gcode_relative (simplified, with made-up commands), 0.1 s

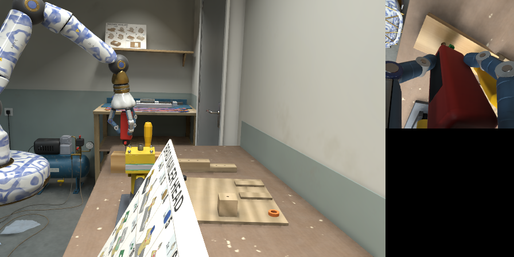R 481 241 162, 11 6 -99, 99 -8 10, 41, tips 0 -27 146, 26 15 146, -26 15 146. Base. Camera 559 -982 400, 14 97 -18, 99 -14 3

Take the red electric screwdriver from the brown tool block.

G91 G1 X-0.6 Y0.0 Z11.9 A0.0 B0.0 C0.0 S26.1
